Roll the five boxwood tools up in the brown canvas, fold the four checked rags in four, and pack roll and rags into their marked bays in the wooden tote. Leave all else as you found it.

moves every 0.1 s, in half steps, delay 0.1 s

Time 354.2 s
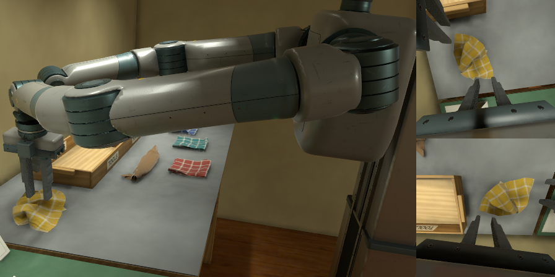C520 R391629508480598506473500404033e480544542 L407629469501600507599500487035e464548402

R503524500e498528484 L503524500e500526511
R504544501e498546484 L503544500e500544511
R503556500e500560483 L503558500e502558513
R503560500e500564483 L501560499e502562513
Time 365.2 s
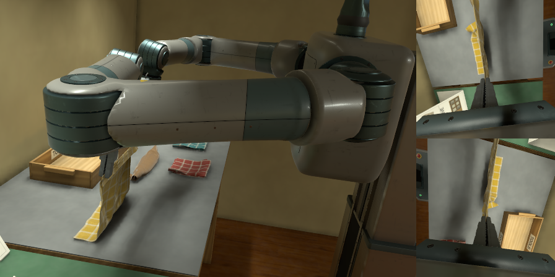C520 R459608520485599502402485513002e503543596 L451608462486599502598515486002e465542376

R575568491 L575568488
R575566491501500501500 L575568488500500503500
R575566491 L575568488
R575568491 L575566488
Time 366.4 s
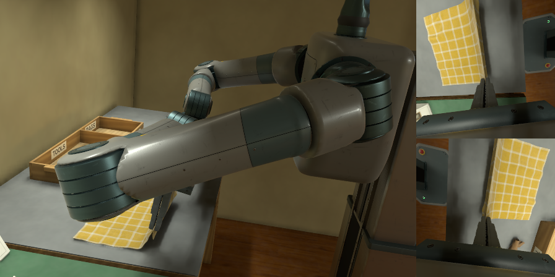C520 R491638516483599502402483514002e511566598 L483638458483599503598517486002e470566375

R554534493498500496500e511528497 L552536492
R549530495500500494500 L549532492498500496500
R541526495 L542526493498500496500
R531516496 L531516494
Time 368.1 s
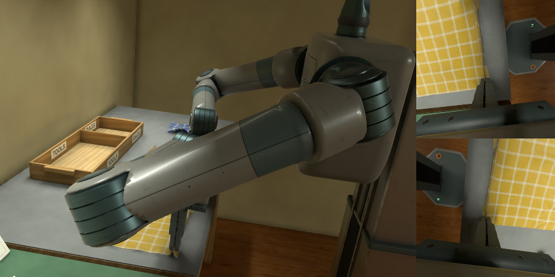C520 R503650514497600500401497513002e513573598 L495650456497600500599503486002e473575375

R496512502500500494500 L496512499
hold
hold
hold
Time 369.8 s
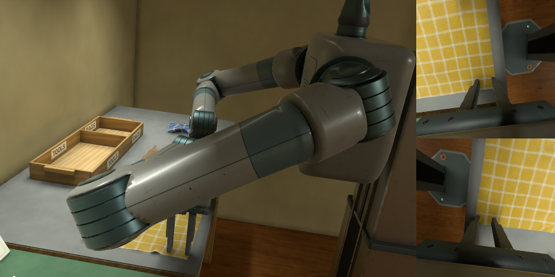C520 R506652514500600500401500513036e514574598 L498651455500600500599500487035e474576375

hold
L504502498
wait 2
R501484499 L501484499
R499466499500500500503 L499468499500500500503
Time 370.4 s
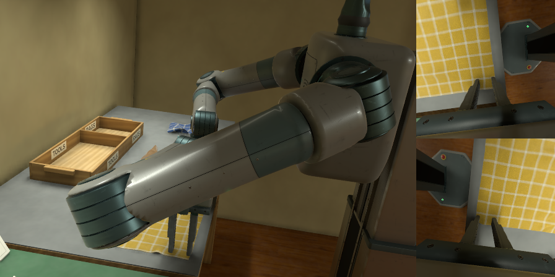C520 R507652514500600500401500513036e514574597 L499651455500600500599500486035e474576375

R484448499 L484450502
R467442499 L469442504
R450444500 L452444507
R439448500 L441448510
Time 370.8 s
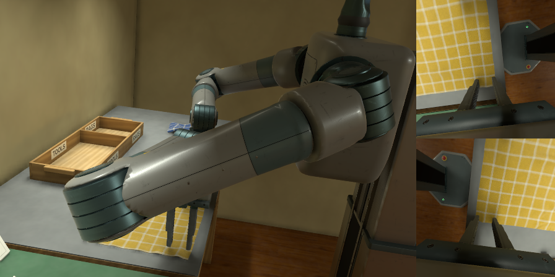C520 R505646514500600500401500513039e513571598 L497646455500600500599500486038e472572375

R434450500 L434452512
R431452500 L431454512
R431454500 L432454510
R431454500 L432454510
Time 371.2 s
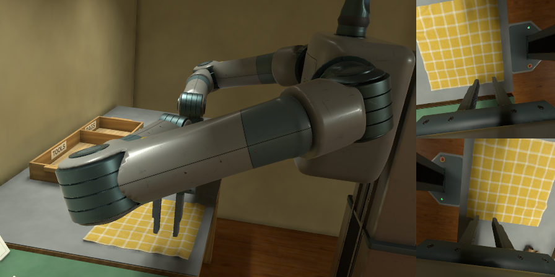C520 R497639514500600500401500513039e509565597 L489639457500600500599500486038e470565375

R436458500 L438458510
R445462500 L445462508
R462474500 L463474507
hold
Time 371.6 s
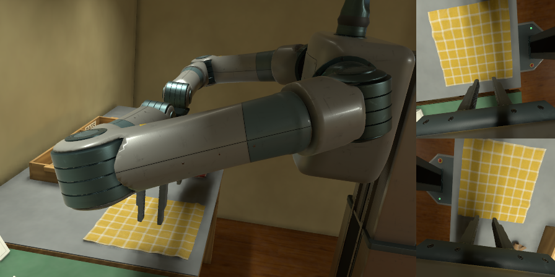C520 R485632514500600500401500513039e506559596 L478632459500600500599500486038e468559375

hold
hold
hold
L501498499
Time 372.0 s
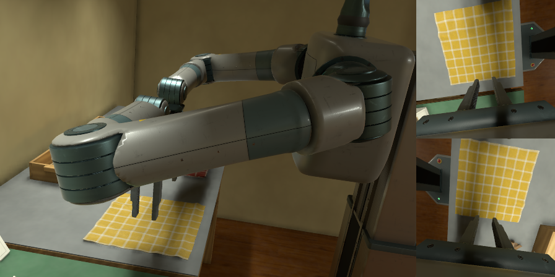C520 R483630514500600500401500513039e506558596 L475631459500600500599500486038e468558375

hold
hold
L501498499
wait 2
R499528499500502500500 L496528499500502500500
R494558497e501526493 L490558499
R493586496500504500500 L487586499
R493594496 L489596497500502500500
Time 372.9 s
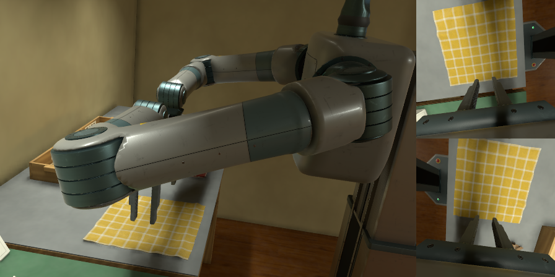C520 R482633514500600500401500514039e506560595 L474633459500600500599500486038e468560375

R496588496 L491590497500502500500
R499576499 L496576499
R500556500 L500556500
R501536501 L500536500
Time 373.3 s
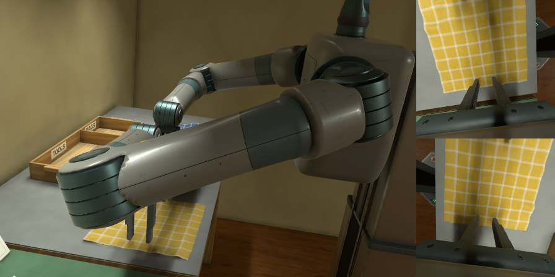C520 R481648513500600500401500515039e506567593 L473649459501600500599499485038e471567375

R500520500 L503520500
hold
L503504497500500500503
L501504499500500500503
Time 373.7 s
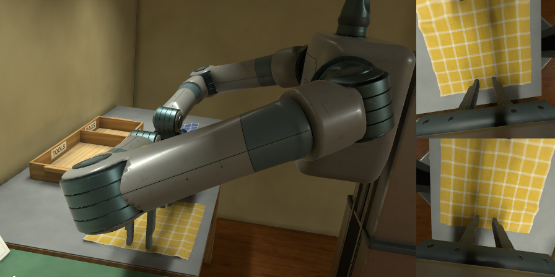C520 R481652514500600500401500515039e507569593 L473651459500600500599500485038e471570375

R503502500
L501504499
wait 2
R501502499500500500496 L501504499500500500494
R500502500500500500490 L499504499500500500490
R497502500
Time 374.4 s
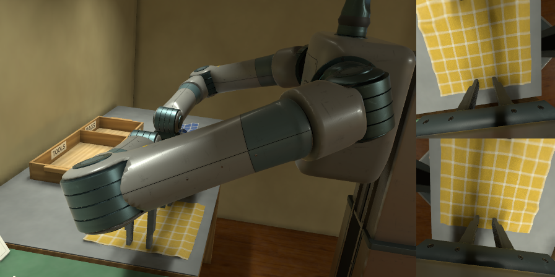C520 R481652514500600500401500515038e507569593 L473651459500600500599500485040e471570375

R497502500500500500496 L497504500500500500494
R497502500 L497504500
R497502500500500500495 L497504500500500500495
R496502502 L496504499
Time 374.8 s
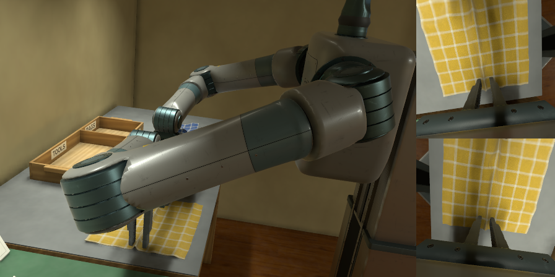C520 R481652514500600500401500515025e507569593 L472651459500600500599500485024e471570376

R496502502500500500495 L496504499500500500495
R496502502 L496504499
R496502502500500500495 L496504499500500500496
hold
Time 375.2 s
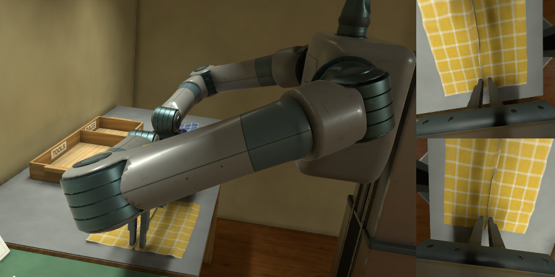C520 R480652514500600500401500515015e507569593 L471651459500600499599500485014e471570376

R497502500500500500497 L497504500500500500497
R497502500 L497504500
R497502500500500500495 L497504500500500500495
R494502500 L494504500
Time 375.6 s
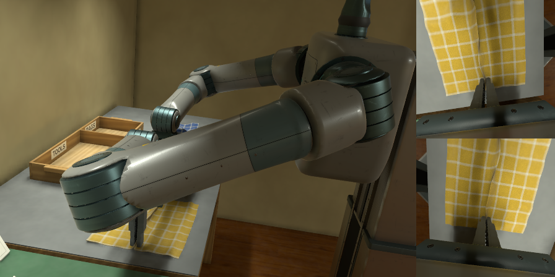C520 R479652514500600500401500515003e507569593 L471651459500600499599500485005e471570376

hold
hold
hold
hold
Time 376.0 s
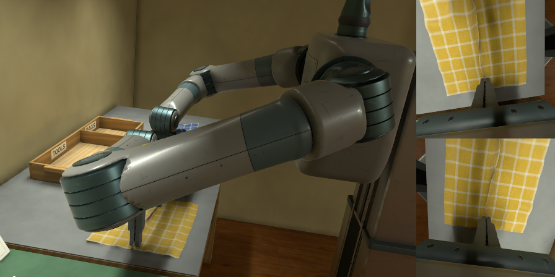C520 R478652514500600500401500515003e507569592 L470651459500600499599500484002e471570376

R500478500 L500480500e494484497
R500454500 L500456500e491470495
R500422500 L500424500e487454493
R503400500 L503400500e484442493
R504388498 L504386498e483432495
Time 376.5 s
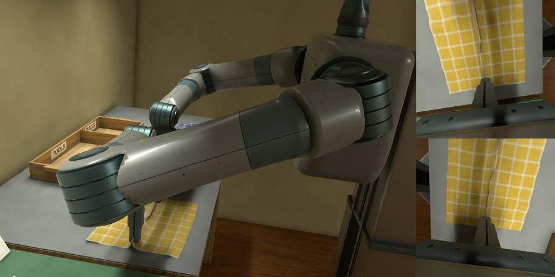C520 R478647514500600500401500515002e506566593 L470647459500600500599500485002e470566376

R503380500 L504380498
R503376500 L501376499
R501376501 L504376501501498499500
R493390507500490500500 L512390508500490500500
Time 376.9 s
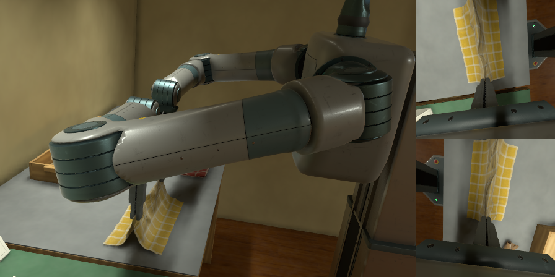C520 R478630514500600500401500515002e504557595 L470630459500600500599500485002e467556375

R482408516500482500500 L522410521500480500500
R470438526500468500500 L532438533500468500500
R460464534500458500500 L539464543499458499500
R454484539500450500500 L544482550500452500500
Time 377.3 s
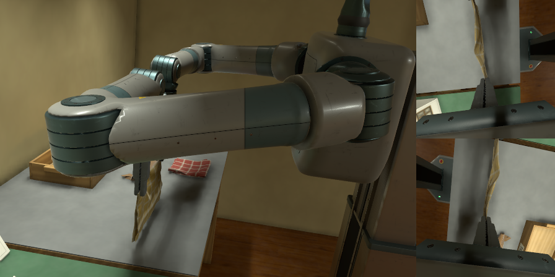C520 R477616515500600500401500510002e504548596 L471616461500600500600500490002e465548377

R450492541501448501500 L547494553500448500500
R450496541501446501500 L548498554500448500500
R449498539501446501500e506488508 L548498554500446500500
R451498537501446501500e504486507 L548498560501446499500
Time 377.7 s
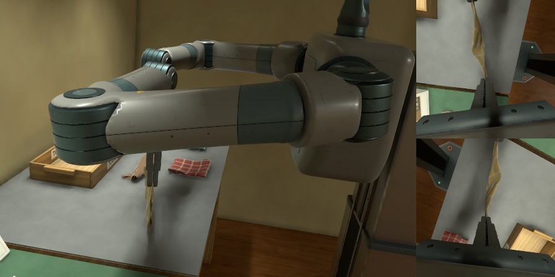C520 R469613522500600500402500482002e505546598 L478613469500600500598500518002e463548386

R453498532500446500500 L547498567501446499500
R457498528500446500500 L546500574501446499500
R457498525500446500500 L543500580500446500500
R460498522500446503500 L543500582500446500500
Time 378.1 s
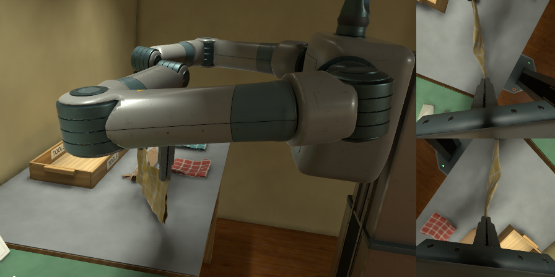C520 R461613527501600500411500455002e506544599 L485613479501600500590500545002e462550398

R461498521500446503500 L542498584501446501500
R464498518500446503500 L540498585501446501500
R465498514500446500500 L539498584501446501500
R469498509500446500500 L535498585501446501500e511504593
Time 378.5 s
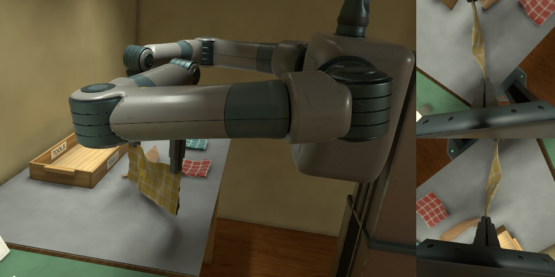C520 R456613530500600500424500435003e506543599 L490613490500600500576500565002e462552413

R472498504500446500500 L530498584501446499500
R475498501501446501500 L528498584501446499500
R479498496501446501500 L525498584501446499500
R481498493501446501500 L525498584501446501500
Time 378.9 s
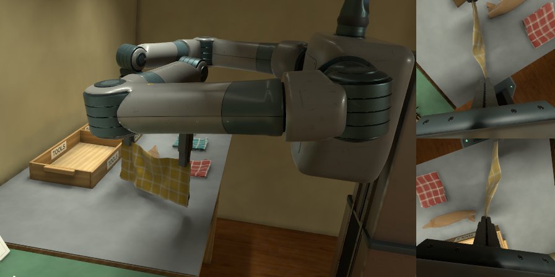C520 R450613532500600500448500415003e504543598 L496613505501600500552500585002e464553427

R483498492500448500500 L523498583501448501500
R484498493500452500500 L520498577501452501500
R487496493500458500500e488496486 L519498567501458501500
R491496495500470500500e493492493 L514498546501470501500
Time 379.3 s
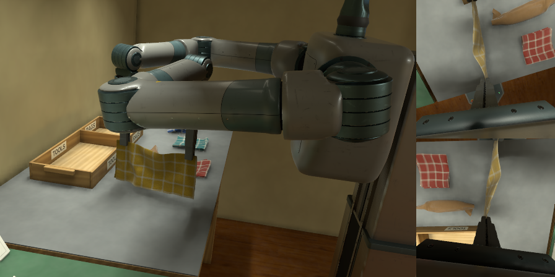C520 R447613532500600500470500405003e503543596 L499613516501600500530500595002e467554439

hold
hold
hold
hold
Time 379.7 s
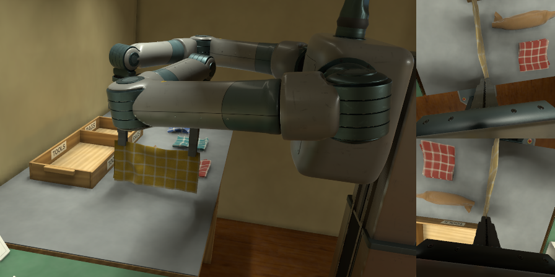C520 R446613531500600500486500401003e502542595 L500613524500600500514500599002e469555445

hold
hold
hold
R501498496
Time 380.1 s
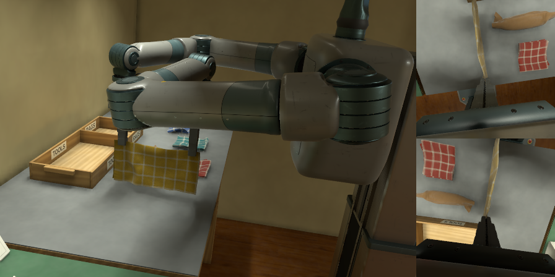C520 R446613531500600500486500401003e502542595 L500613524500600500514500599002e470555445

hold
hold
hold
R503498497
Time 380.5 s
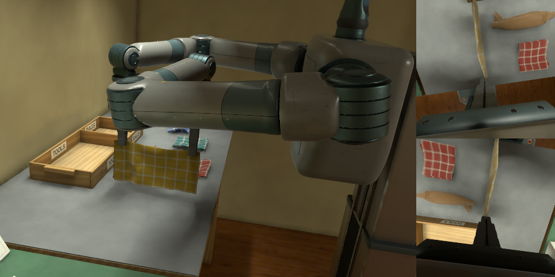C520 R446613531500600500486500401003e502542595 L500613524500600500514500599002e469555445

hold
hold
hold
hold
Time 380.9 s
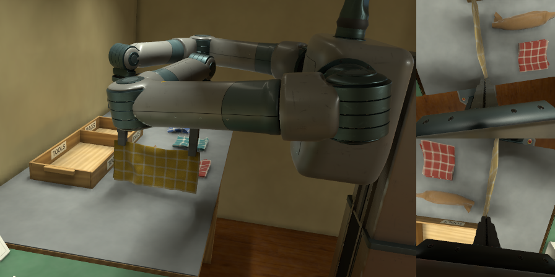C520 R446613531500600500486500401003e502542595 L500613524500600500514500599002e469555445

hold
hold
hold
hold
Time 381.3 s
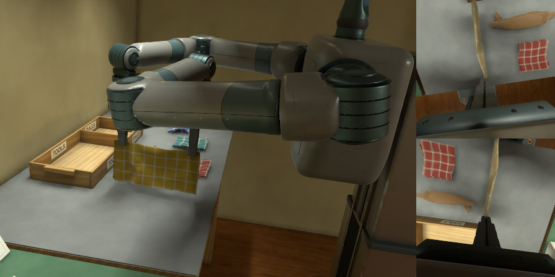C520 R446613531500600500486500401003e502542595 L500613524500600500514500599002e469555445

hold
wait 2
R501512496 L501512496
R500526492 L501526493
R500542483503500500500 L500542483501498499500
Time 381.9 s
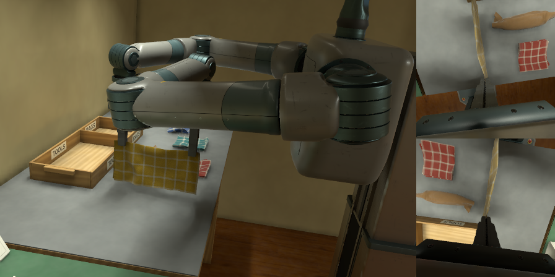C520 R446613531500600500486500401003e502542595 L500613524500600500514500599002e470555445

R498548473506500500500 L498550473506498500500
R498550462514500500500 L496550460513500498500
R496548449521498498500 L496548449521500498500
R496548441527500498500 L496548441525500497500
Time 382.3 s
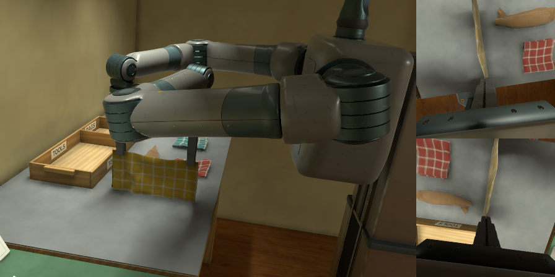C520 R445621527501600503486503401003e499546591 L500621520500600504514496599002e469560441

R493548435528498496500 L494550436528500496500
R493552435528500496500 L494554434530500495500
R493556435528500496500 L494558434528500494500
R494560436530500498500 L494560434527500495500
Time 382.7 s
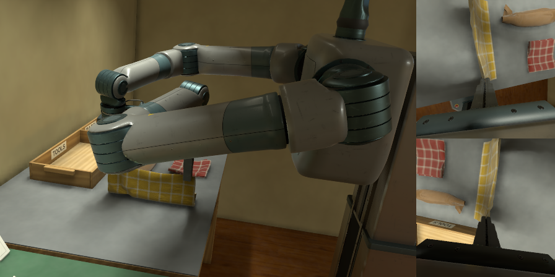C520 R444629518503598518487518403003e490549578 L499629511502598518513482597002e467569423

R494562434528500499500 L494560434528500496500
R493560432528500499500 L494560434528500496500
R493556432527500498500 L494558434528500496500
R496550435527500498500e471530368 L494552436528500496500e543546359
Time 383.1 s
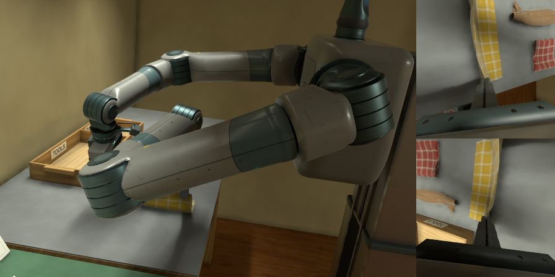C520 R442638509505595532487532406003e483554560 L497638501505595532513468594002e470579402

R496542441527498498500 L494544439527500498500
R494534445527498498500 L496536444525500497500
R494530448524498498500 L496530446525500497500
R496526452523500497500 L496526452523500497500
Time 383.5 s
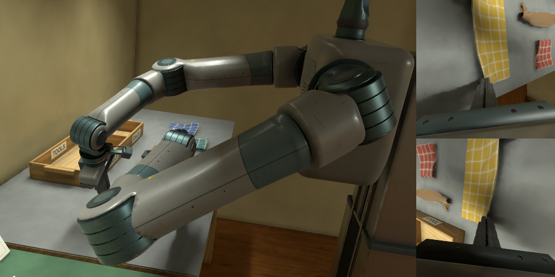C520 R441645500506590543488544411003e479558541 L496645493506590543512456589002e476586381

R496520458518500498500 L496522458520500497500
R498512470514500500500 L496514472514500500500
R501506484
L501502496
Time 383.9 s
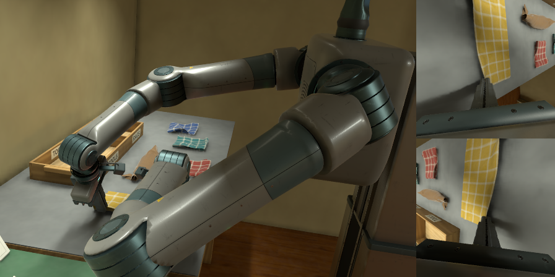C520 R440649493508584553488554417003e479562525 L495649486508584553512446583002e483589366

hold
hold
hold
hold
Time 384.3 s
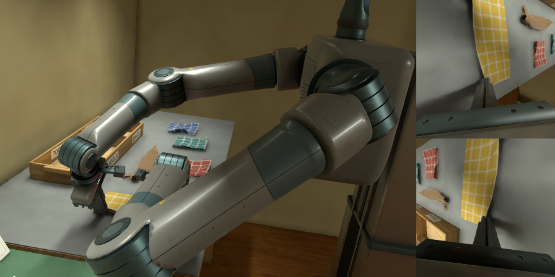C520 R441649493507584554488554417003e479562523 L495649485507584554512445583002e484589365

hold
R502498504 L503498503
L503498506
R500498506
R502498504
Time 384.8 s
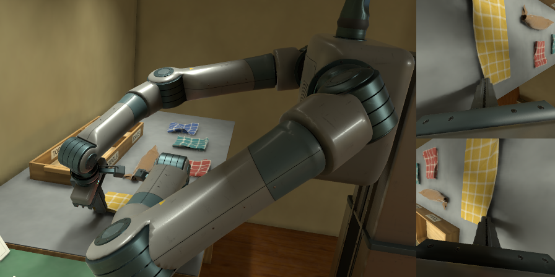C520 R441649493507584554488555417003e479562523 L495649485507584554512445583002e484589365

hold
hold
hold
R503494497500500500513 L501496496500500500513
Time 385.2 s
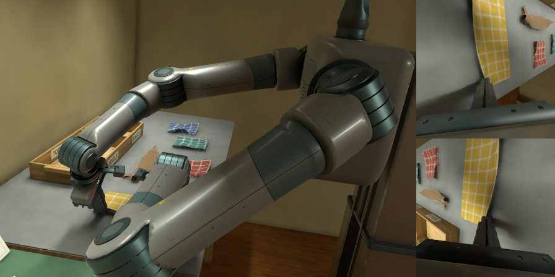C520 R440649493507584554488555417003e479562524 L495649486507584554512445583002e484589365

R501486490497500500520 L501488490497500500520
R500468480487500502500 L498470479487500502500
R498450473476502502505 L496450469475500503505
R501440482468506505500 L496438466468506505500e444428538
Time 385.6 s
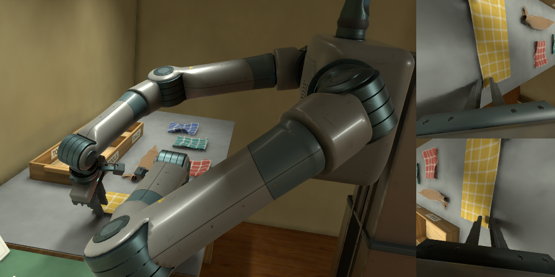C520 R440647491507585552488552416028e479562524 L495647484507585552512448584027e484588364

R504438496466514506504 L494434469465514508504e438416548
R510440518468524508500 L492442473468526508500
R515446536472534509504 L492450476470534508504
R520452552475542509500 L491456480473542508500
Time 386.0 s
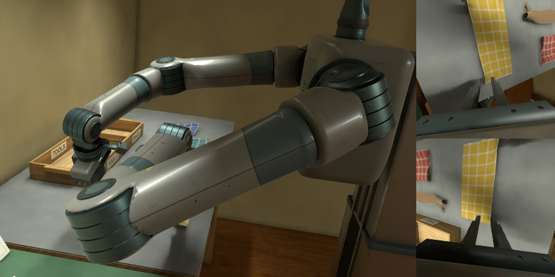C520 R441638491507593536480537409036e478556535 L494638479507593536520463591035e476577370

R521456562476546508504 L490458485476544508504
R526460566476546508500e528488621 L486460489476546508500
R530464564476546508500 L483464492478546509500
R531468560479548508500 L479468496480548512500
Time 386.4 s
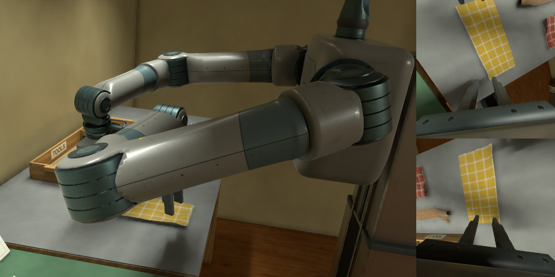C520 R443632498509597524461526412040e481554553 L492633477510597524539474588039e469567378

R535474556482548508500 L477474498485548513500
R538478550485550507500 L475478501489548514500
R542484548487550507500 L473484502492548514500
R542486546487550507500 L469486506493548513500
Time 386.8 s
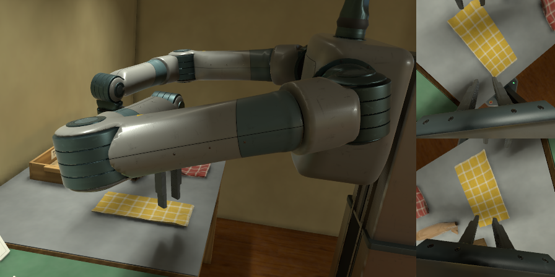C520 R448628507509599511439514422040e487553570 L488628476508599513561485578039e465559385

R545490546487550507500 L468490508493550513500
R545492543487550507500 L465492511493550513500
R548494540487550507500 L466494512495550514500e491472533
R546496536487550507500 L466496515495548514500e491472530
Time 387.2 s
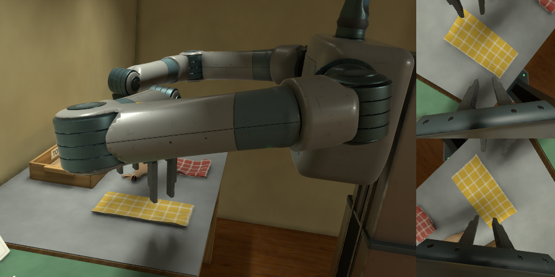C520 R455627514506600502418506443040e495555584 L483627478504600508582493557039e464554389

R545498529489550506500 L466498518498548514500
R544502523489550503500 L467502521500550511500
R544504517490550502500e544510547 L465504522504550507500
R543508513492550500500 L464508524507550504500
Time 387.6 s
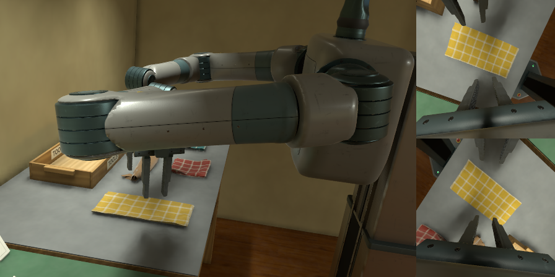C520 R461627519502600494406500466040e504557594 L478627481499600506594499535039e462550394

R543510507491550497500 L465510525509552503500
R541514503491552497500 L465512528509552503500
R541514500491550497500 L467514529509550503500
R537514499493548499500 L471514528507546501500
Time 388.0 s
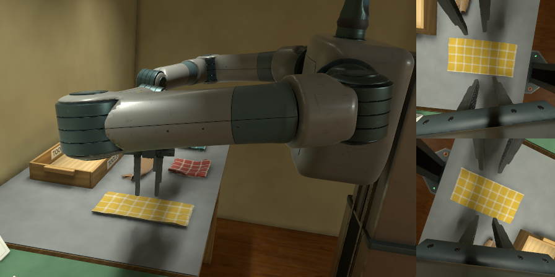C520 R467628521500599490400499492040e510559600 L472629484500600510600499508039e462551394

R534512499493540499500 L475512523507540501500
R523506499496528499500 L482508516506528500500
R516502498497516500500 L492502509504516501500
L497500503
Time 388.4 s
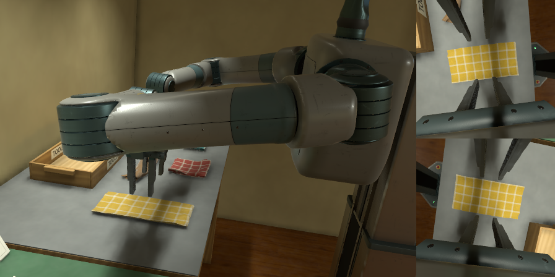C520 R472630521498599486401500512040e514561604 L468631488502599513599499488039e462552395

hold
hold
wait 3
R500498497 L501498496
R500498494
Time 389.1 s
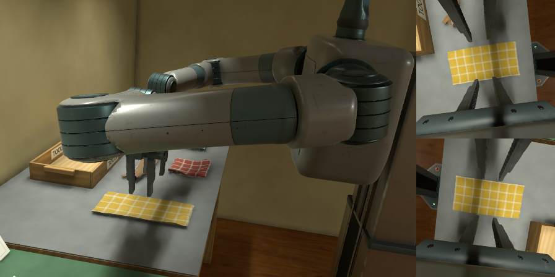C520 R472630521498599486401500514040e515562604 L468631489502599514599500487039e462552395

hold
hold
hold
hold
R500520489503500500503 L501518499497500500503
